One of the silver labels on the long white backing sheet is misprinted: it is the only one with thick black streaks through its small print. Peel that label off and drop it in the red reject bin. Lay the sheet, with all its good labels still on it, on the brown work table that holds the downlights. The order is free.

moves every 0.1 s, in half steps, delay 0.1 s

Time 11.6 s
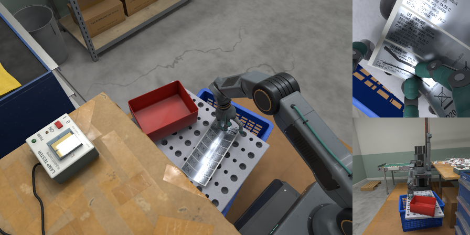C559 R560764396527594481421533553045t500436647i512507646m488507646e570649361

R500506500m501500501
Ri501500501
R499506498m501501502
R502502499i501501502m499502502
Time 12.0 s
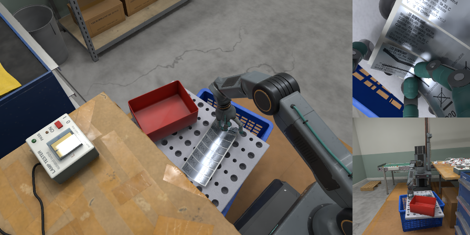C559 R560764397527595481421533553043t500436647i511506646m489506646e570650361

Ri502502502m498504502
R502502499i502503502m497506502
hold
hold
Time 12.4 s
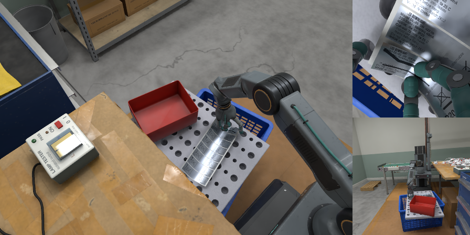C559 R560764397527595481421533553043t500436647i511506647m490506647e570649361

hold
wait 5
R501506497503500501500
R501506497504500503500
R501508497503500505500
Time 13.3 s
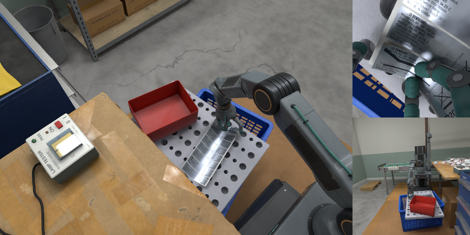C559 R560764397527595482421532553044t500436647i511507647m489507647e570649361

R501508497503500505500
hold
Ri501501499m498500499
Ri502502499
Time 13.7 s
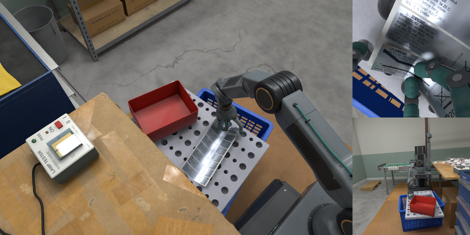C559 R560764396524596484421529554043t500436647i511506647m489507647e571647361

Ri503502499m497500499
Ri504503500m497501500
Ri504504502m497502502
Ri504504503m498503503
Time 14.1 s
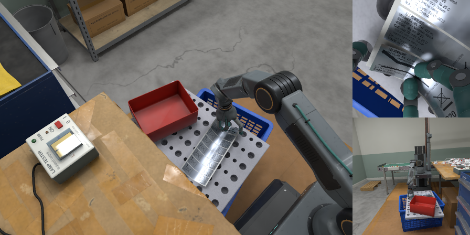C559 R560765396524596484421529553044t500436647i512506645m488506645e571647361

hold
hold
Ri498499502m500501501
Ri497498502m500502501
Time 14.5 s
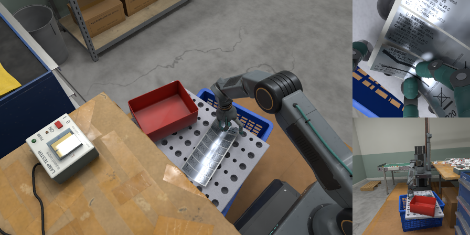C559 R560764396524596484421529553045t500436647i513507646m488506646e571647361

Ri496498501
Ri497499501m501503501
Ri500502501m501504501
Ri503505501m500505502
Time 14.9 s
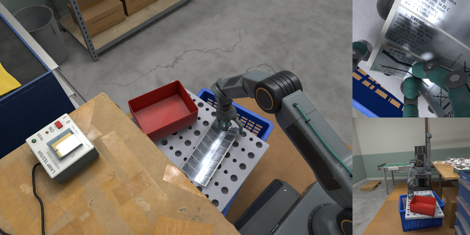C559 R559764396524596484421529553042t500436647i509504647m489506646e571647361

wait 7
R502508499
R502508499499500498500
R500510500496500497500
hold
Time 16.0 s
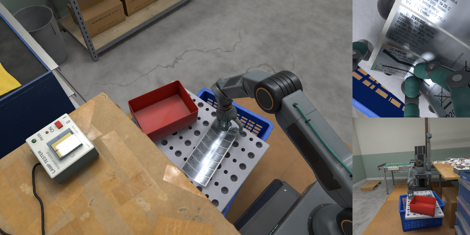C559 R560764397524596484421529554042t500436647i510507647m490507647e571647361

R501510497498500496500
R501510497i503501500m496501500
Ri504502500m494502500
Ri506503501m492502501
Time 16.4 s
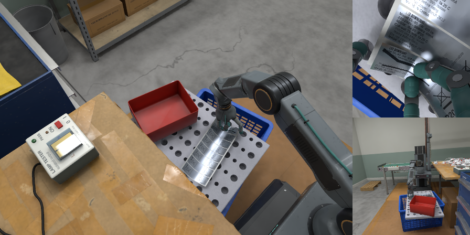C559 R559764397526595483421531553042t500436647i510506646m490506646e570649361

Ri507504502m491504502
Ri509505504m491505504
Ri508505505m493506505
hold
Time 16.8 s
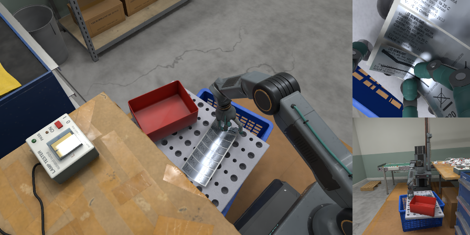C559 R559765397526595483421531553045t500436647i512506645m487506645e570649361

hold
Ri498501501m503501501
Rt500519500i497501500m505501500
Ri496502500m507502500
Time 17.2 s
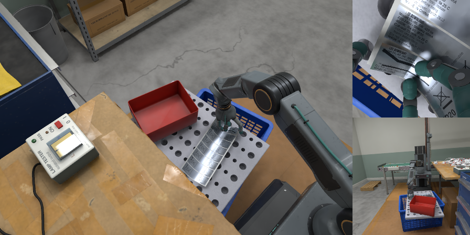C559 R559764397526595483421531553046t500436647i513506647m486506647e570649361

Ri496504501m506504500
Ri498506502m503506501
Ri501507502m498507502
Ri505508503m493508503
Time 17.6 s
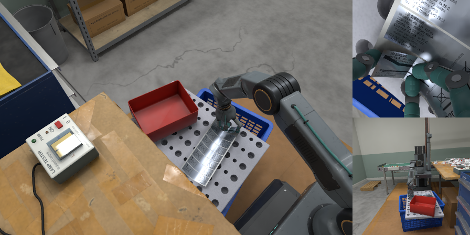C559 R559764397526595483421531553027t500454647i508505646m493506646e570649361

hold
hold
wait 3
Rt500519500i503502500m497501500
Rt500518501i504502500m496502500
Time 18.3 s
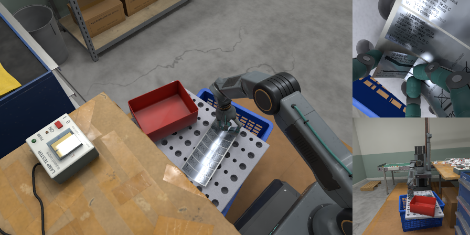C559 R560764396526595483421531553028t500455647i508506646m492508645e570649361

Rt500517501i506503500m495503500
Rt500517500i506503501m494503501
Rt500518498i506504502m494504502
Rt500519497i505504504m495504504
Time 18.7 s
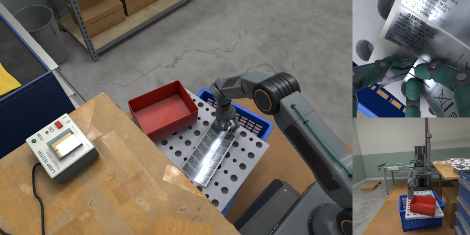C559 R560765396526595482422532553018t500476648i511507644m490509644e570649361

Rt500518494i502502504m498503504
hold
Rt500488500i498499501m502499500
Rt500487499m503499499
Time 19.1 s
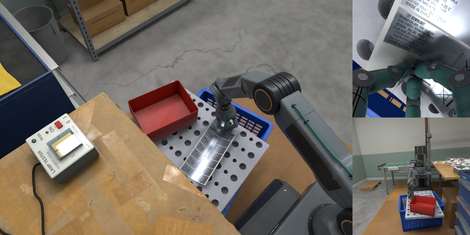C559 R559764397526595483421531553009t500489646i511508646m490509646e570648361

Rt500489498i497500500
Rt500490499m502500500
Rt500498501i502505502m500502501
Rt500502502i505508503m498503501
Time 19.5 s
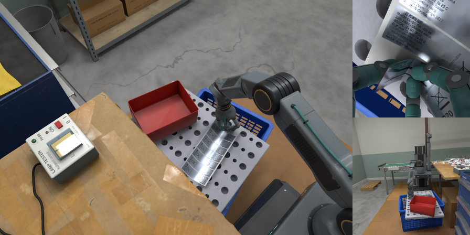C559 R559765397526595483421531553013t500474644i507505645m493507644e570649361

hold
hold
hold
hold
R502504499t500505500i500498502m498496502
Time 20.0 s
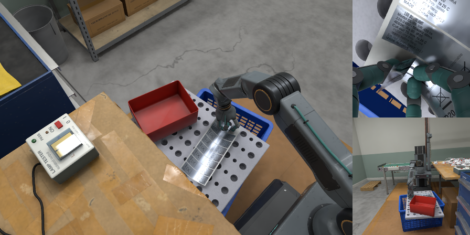C559 R560765396526595483421531553013t500478646i508507645m493509644e570649361

R502502499
R502500499t500505500m499497502
R502500499t500505500
R502500499t500505498i495496497m506497497
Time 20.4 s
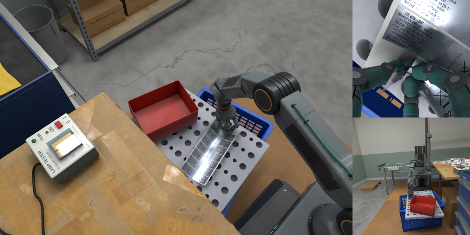C559 R560764397526595483421531553009t500482647i507505646m491505646e570649361

R502500499t500516492i481488486m519489486
Rt500524484i471482473m529483473
R501498502t500524483i470483470m530483471
Rt500522485i470484471
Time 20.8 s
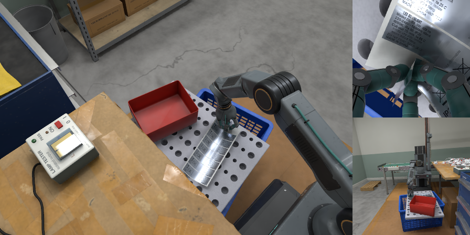C559 R560763397526595483421531553000t500490643i505501644m495502643e570648361

Rt500520487i470484472m529485473
R502502499
R503500501
R504496500
